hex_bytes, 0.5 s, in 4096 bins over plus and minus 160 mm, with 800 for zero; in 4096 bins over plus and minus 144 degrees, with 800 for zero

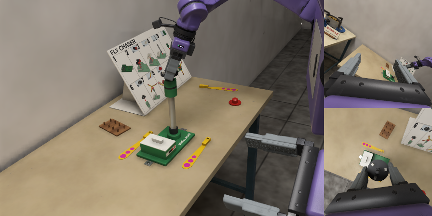R -8 410 986, -38 92 2, 5 0 100, 56. L 96 322 377, -85 7 52, 45 -43 78, 94. Base. Camera 670, -4 48 88, 100 8 0

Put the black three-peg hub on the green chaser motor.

7EF7F782A800800800816800800800800800800000800800800
